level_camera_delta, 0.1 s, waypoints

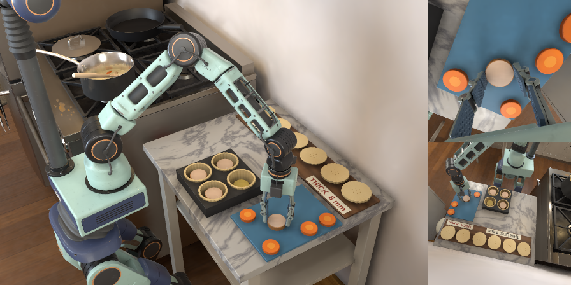R 142 1102 1037, 0 100 0, 96 0 -27, 54. Base. Camera 1941, -3 62 79, 100 4 0

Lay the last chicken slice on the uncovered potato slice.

R500499500500500499496 B500501500
